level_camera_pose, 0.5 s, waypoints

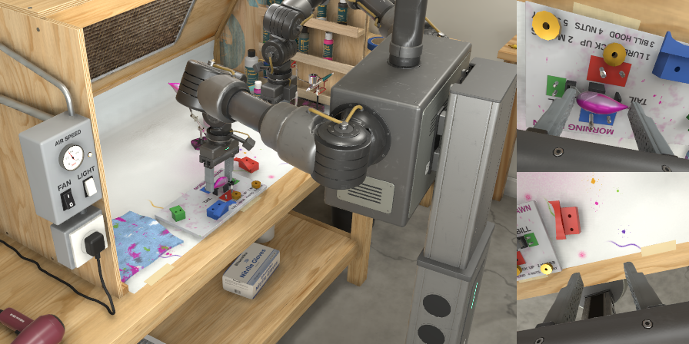R 52 871 1649, 0 100 0, 58 0 81, 53. L -110 982 1509, -4 100 -7, -59 -8 -81, 67. Base. Camera 1025, 0 53 85, 100 1 0
R513718662500600500558500581053 L472746627496600493441492419067 B500500500

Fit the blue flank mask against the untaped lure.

L472743627496600493441492419078
